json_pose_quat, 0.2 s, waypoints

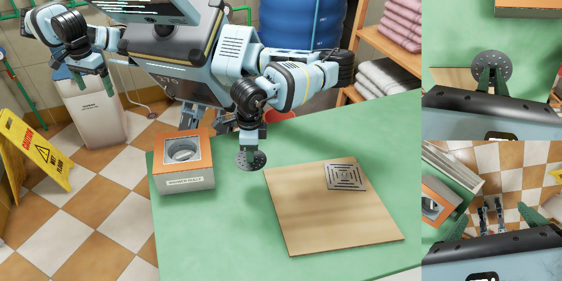R 420 -101 265, 0 0 -100, 0 -100 0, 110. L 404 413 133, 1 1 -100, -94 -33 -1, 12. Base. Camera 986 644 784, -63 -38 -68, -44 89 -10
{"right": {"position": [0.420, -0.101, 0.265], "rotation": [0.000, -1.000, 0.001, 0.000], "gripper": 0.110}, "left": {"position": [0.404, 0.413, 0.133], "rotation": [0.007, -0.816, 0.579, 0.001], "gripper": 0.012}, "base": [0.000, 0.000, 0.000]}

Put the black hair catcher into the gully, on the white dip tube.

{"right": {"position": [0.420, -0.101, 0.266]}, "left": {"position": [0.410, 0.361, 0.147], "rotation": [0.004, -0.816, 0.579, -0.002], "gripper": 0.000}}
